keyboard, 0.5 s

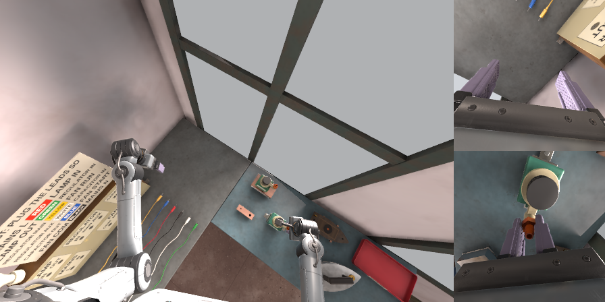R 303 985 -19, 0 100 0, 11 0 99, 21. L -332 783 227, 0 100 0, -99 0 16, 94. Base. Camera 1097, 0 93 36, 100 0 0

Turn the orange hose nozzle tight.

R> z9
